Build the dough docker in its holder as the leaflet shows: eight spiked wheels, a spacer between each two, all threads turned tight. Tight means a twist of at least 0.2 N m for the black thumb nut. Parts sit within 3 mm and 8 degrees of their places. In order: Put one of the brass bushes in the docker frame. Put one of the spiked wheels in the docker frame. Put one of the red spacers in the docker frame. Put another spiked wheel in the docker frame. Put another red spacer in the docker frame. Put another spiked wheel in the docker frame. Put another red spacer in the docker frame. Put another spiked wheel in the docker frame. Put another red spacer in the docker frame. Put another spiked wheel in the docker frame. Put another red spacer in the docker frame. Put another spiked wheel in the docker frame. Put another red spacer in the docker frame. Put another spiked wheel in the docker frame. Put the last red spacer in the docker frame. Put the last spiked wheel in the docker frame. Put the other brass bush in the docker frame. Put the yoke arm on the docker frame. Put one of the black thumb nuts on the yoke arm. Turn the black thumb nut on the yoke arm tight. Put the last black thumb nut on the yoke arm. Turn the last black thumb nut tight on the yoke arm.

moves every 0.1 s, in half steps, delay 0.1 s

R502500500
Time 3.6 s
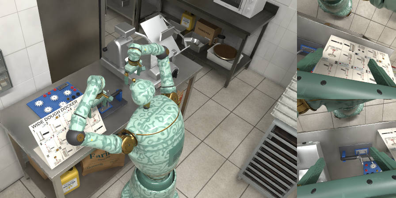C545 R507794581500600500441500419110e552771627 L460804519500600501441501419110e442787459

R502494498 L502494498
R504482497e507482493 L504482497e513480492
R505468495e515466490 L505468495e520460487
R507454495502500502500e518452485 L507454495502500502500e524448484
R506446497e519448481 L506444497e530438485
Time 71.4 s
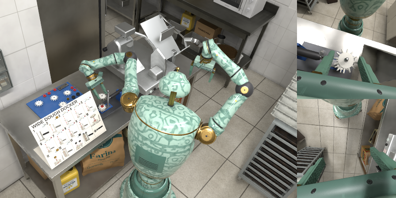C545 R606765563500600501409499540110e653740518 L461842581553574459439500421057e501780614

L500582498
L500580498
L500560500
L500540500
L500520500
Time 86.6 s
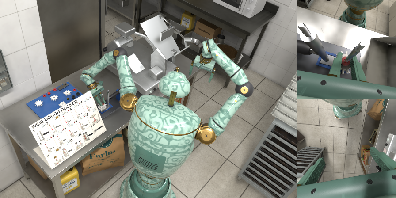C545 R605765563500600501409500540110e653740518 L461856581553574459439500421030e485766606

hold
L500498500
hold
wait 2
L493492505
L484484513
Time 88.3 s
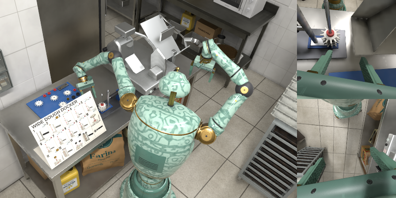C545 R605765563500600501409499540110e653740518 L436854588534574442413501450067e477774606

L438512505500538502500e487530508
L438514505500538502500e487528506
L438514507500538502500
L438512507500538500500
L438512507500538500500
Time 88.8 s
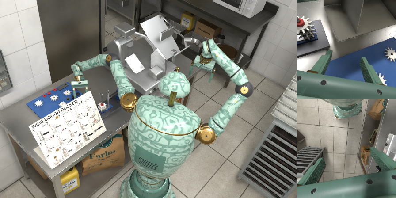C545 R605765563500600501409499540110e653740518 L420858590513574434402500481067e473782607

L440514507502538500500
L440514507502536502500e499534508
L438512507500538502500e506538511
L439514509500538502500e501540510
L439514509500538500500e499532504
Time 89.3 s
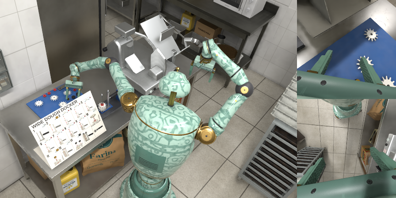C545 R605765563500600501409499540110e653740518 L404862591491574433401500514067e472791609

L439512509502538500500e498528502
L440512507502536500500e498530502
L452510505500530502500
L466508505500522502500
L482502503
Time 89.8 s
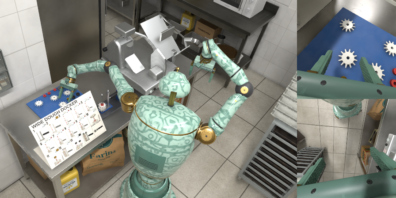C545 R605765563500600501409499540110e653740518 L390865593472574439409500542067e471797609

hold
L498500498500502500500
L500500500
hold
hold
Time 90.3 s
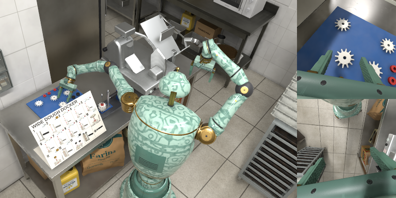C545 R605765563500600501409500540110e653740518 L390865593471574439410500543067e471797609

L499506496
L497516492
L494528487
L491534483
L494532487502502500500
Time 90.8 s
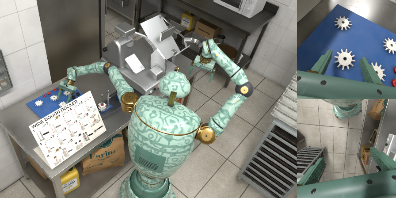C545 R605765563500600501409500540110e653740518 L389870591472574439410500543067e469801609

L497524494
L502514498
hold
L500500500
hold
L500500500500500500486
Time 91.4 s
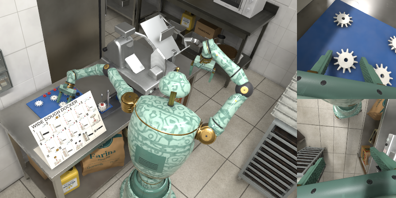C545 R605765563500600501409500540110e653740518 L389874590471575440410500544067e469802609

hold
hold
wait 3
L500486498
L504470499
L514450498e519462507
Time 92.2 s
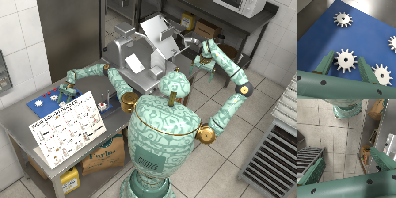C545 R605765563500600501409500540110e653740518 L389872590471575440410500544057e470801609

L523440495498496500500e523452507
L531446493498484500500e517462504
L535458493500468500500
L545462491500462500500
L555456490500460500500
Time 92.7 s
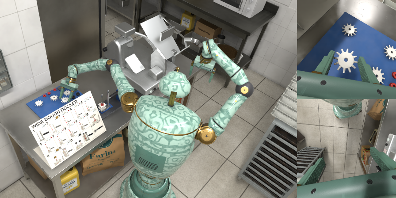C545 R605765563500600501409500540110e653740518 L397858589482575436404500527057e474791610

L563450489500460500500
L565450488500458498500
L565450488498458498500e513462494
L565450490498458498500e511458492
L565450488500458498500e515454490
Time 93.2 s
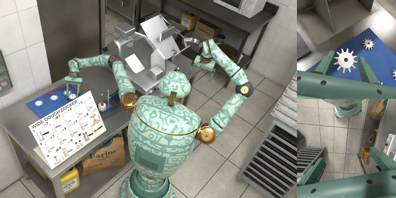C545 R605765563500600501409500540110e653740518 L412847587503575433400499496057e478782610

L565450490500460500500e515458492
L565450490500460500500
L565450490500460498500
L561454491500460498500
L557460492498460498500
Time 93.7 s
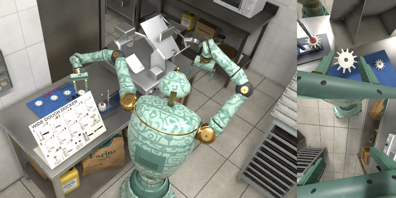C545 R605765563500600501409500540110e653740518 L429834585525575439408500461057e484771607

L551468492498460498500
L547474493500460498500e501466482
L559478491500464498500e518464483
L573482489500470498500e539468490
L587492489500472500500e554472494
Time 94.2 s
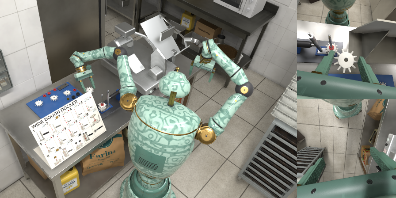C545 R605765563500600501409500540110e653740518 L445826583546575451427500431057e489762604

L589504489500474500500e556478496
L569510490500478498500
L544508494500484498500
L520506497
hold
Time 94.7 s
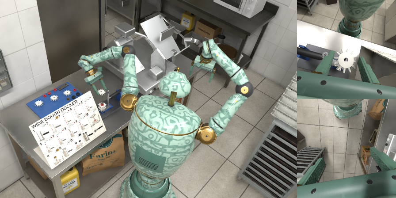C545 R605765563500600501409500540110e653740518 L461828582553574460439500420057e498759604

hold
hold
L499506496
L499516494
L497522496
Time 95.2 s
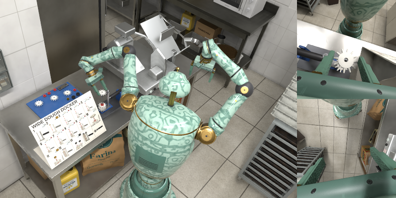C545 R605765563500600501409500540110e653740518 L461830581553574460440500420057e498760604

L498524500
L500526500
L500530498500500502500
L500544498
L500560500
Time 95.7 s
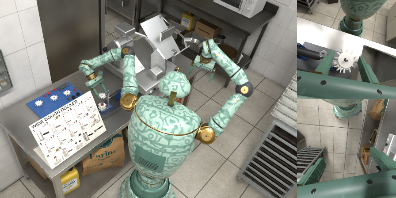C545 R606765563500600501409499540110e653740518 L461838581553574459439500420057e496765607

L500572500e482538517
L500572498
L500556498
L500534498
L500518498
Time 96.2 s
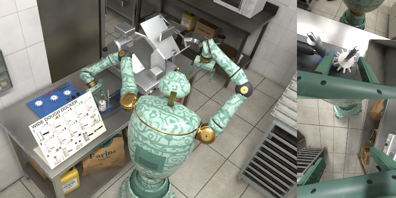C545 R605765563500600501409499540110e653740518 L461854581553575460440500420057e492774611

L500508500500500500510
L500502500500500500506
hold
hold
hold
hold
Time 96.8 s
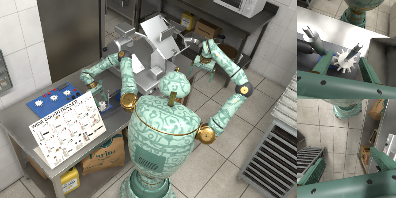C545 R605765563500600501409500540110e653740518 L461855581553575460440500420063e492775611

L493492505
L482484513
L464474528
L449468536500500500468
L447476536500502500500
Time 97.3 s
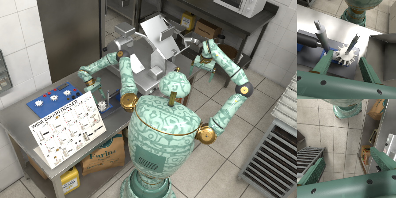C545 R606765563500600501409499540110e653740518 L454850586553575460440500420042e488773609

L454488529500508500500
L464496519500520498500
L471500512500530500500
L470504513500536500500e503516508
L464506517500538500500
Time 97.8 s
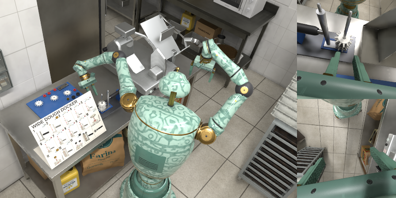C545 R606765563500600501409499540110e653740518 L444848592544574450425500434031e484776610

L458508518500538500500
L454510519500538500500
L454510519500540500500
L456508519500540500500
L457508521500538502500
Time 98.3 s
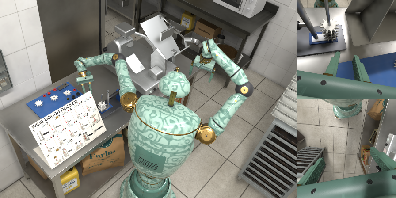C545 R605765563500600501409499540110e653740518 L432851596525574437407500463031e483783612

L455510521500538502500
L455510521500538500500e499522504
L456510519500538500500e500514502
L456508519500538500500e503518504
L454508519500538500500e501520504
